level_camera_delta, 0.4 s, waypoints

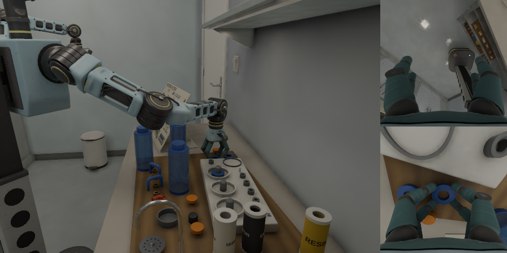R 103 448 935, 0 100 0, -94 0 -35, 25, tips 19 -20 130, 19 21 130, -19 21 130, -19 -21 130. L -605 145 1358, 0 100 0, 84 0 -55, 112, tips 19 66 131, 19 -66 131, -19 -66 131, -19 66 131. Base. Camera 470, 0 32 95, 100 0 0

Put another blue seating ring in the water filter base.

R499449495500502500485t499507498i500484495m500486495r500516495 L500500500 B500500500
